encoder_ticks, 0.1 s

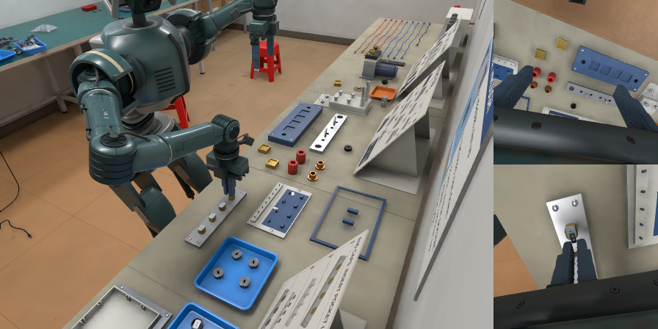R joints 87 48 -103 120 -100 78 -9, 371 -173 56, -1 -1 -100, 99 -13 -1, 6. L joints 118 48 -86 118 119 -103 74, 344 172 322, 0 0 -100, 0 100 0, 110. Torso joints 373. Base. Camera 740 -846 725, -33 73 -60, 92 40 -3
3036,2595,872,3418,914,2935,1948,6,3390,2594,1074,3385,3400,878,2887,110,373,0,0,2048

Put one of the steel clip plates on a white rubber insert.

3029,2594,870,3420,910,2929,1947,7,3390,2593,1074,3384,3400,878,2886,110,372,0,0,2048
